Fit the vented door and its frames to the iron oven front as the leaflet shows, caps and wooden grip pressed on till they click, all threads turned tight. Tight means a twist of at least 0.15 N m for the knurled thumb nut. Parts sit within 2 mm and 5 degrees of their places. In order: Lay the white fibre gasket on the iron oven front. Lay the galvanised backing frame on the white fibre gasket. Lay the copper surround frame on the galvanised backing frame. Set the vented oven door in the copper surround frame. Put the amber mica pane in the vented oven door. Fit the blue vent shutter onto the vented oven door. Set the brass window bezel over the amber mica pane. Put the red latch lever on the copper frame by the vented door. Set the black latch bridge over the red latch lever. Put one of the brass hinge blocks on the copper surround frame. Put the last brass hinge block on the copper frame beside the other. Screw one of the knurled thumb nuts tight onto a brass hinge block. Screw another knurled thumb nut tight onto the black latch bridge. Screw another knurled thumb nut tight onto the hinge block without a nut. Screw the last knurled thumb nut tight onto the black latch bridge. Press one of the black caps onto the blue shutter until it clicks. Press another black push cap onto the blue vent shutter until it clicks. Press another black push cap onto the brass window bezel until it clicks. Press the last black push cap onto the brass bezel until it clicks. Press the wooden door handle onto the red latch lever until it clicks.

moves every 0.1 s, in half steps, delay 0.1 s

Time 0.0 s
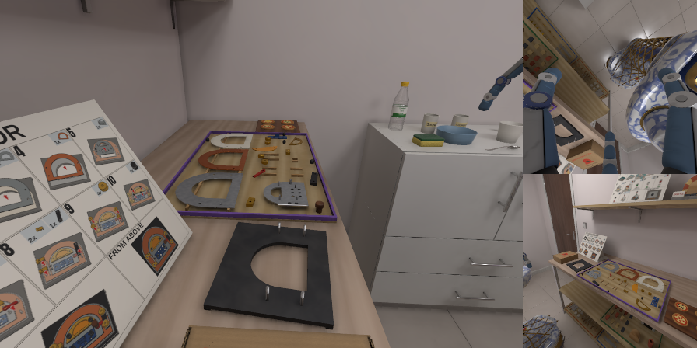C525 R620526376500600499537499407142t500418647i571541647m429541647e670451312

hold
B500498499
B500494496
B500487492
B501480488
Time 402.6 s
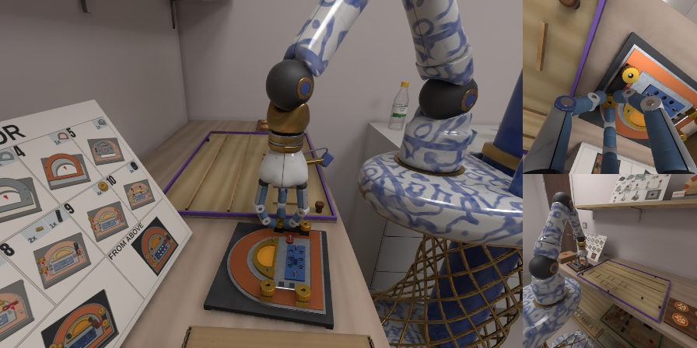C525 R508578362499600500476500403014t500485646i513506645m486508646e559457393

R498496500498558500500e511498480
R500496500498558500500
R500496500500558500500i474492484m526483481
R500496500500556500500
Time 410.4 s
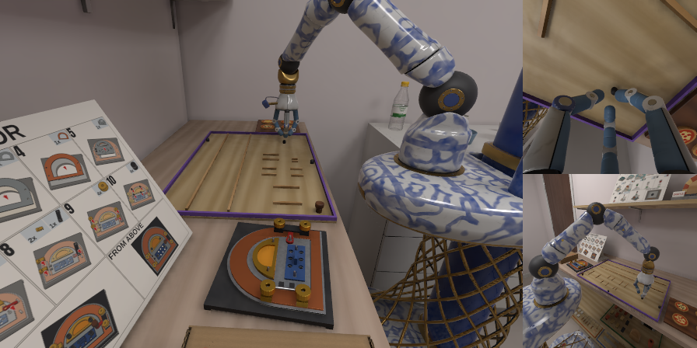C525 R520578507499600498505502600019t500482647i515509647m485509647e548470445

R500508500
R500502498500500500500
R500500498
hold
R498500500
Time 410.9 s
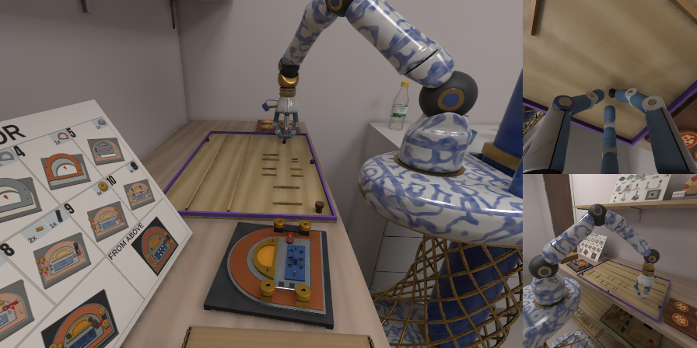C525 R520579507500600498505502600019t500482647i515509647m485509647e548471445

R498512502
R497524505502500500500
R497526505
R498520502
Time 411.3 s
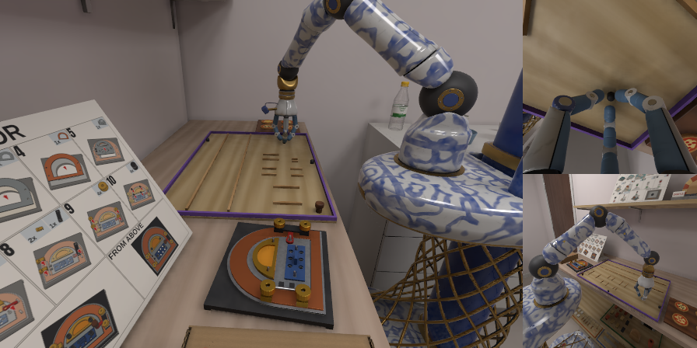C525 R519583507500600499505501600019t500482647i515509647m485509647e546473446

R500512502
hold
Rt500505500i496498500m504498500
hold
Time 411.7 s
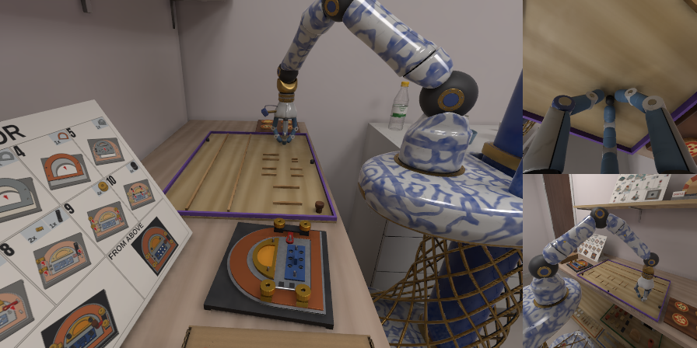C525 R519584507499600499505501600019t500482647i515508647m485509646e546474446

Rt500506500i495498500m504498500
Rt500506500i495497500m504498500
Rt500506500i495497500m504498500
Rt500502498i497498498m503498498
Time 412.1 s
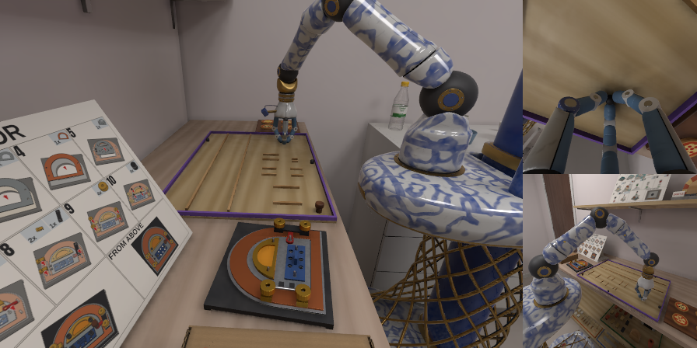C525 R519584507499600499505501600010t500488648i511507648m488507647e546473446

Rt500505496i493496495m507496495
Rm508496495
R502504500m507497496
Rm506497497
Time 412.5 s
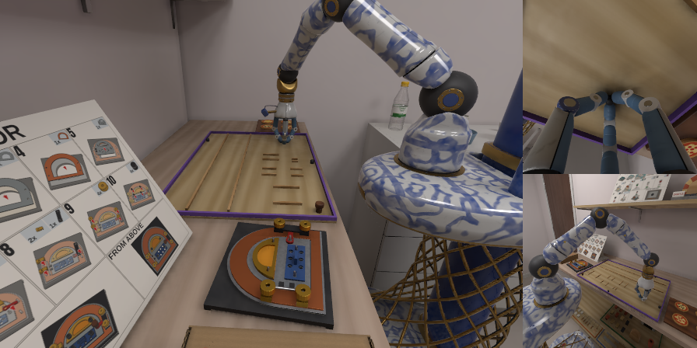C525 R519584508499600499505501600008t500488646i511506646m489506646e546474446

R502498500t500505498
R502488500
R502478500
R500474500
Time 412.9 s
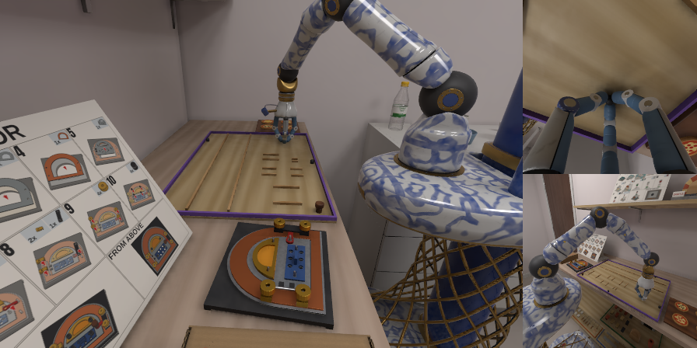C525 R519582507500600499505501600009t500488646i511506646m489506646e547472446

R500482500
R500492500
hold
hold
